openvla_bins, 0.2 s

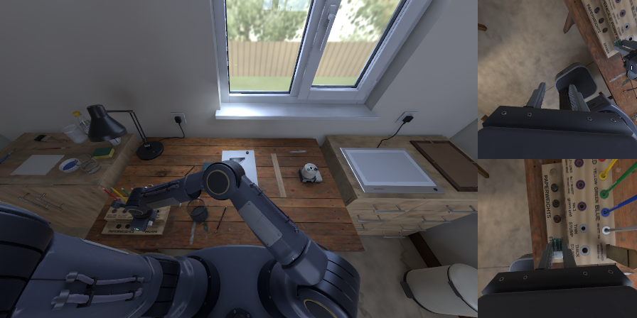R -397 270 678, -34 60 72, 1 -77 64, 18. L -469 333 368, 0 64 77, 64 -58 49, 47. Base. Head 0 50. Camera 780, 0 -64 -77

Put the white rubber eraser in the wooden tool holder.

127 129 129 128 127 126 1 128 128 128 128 128 128 109 128 128 128 128 128
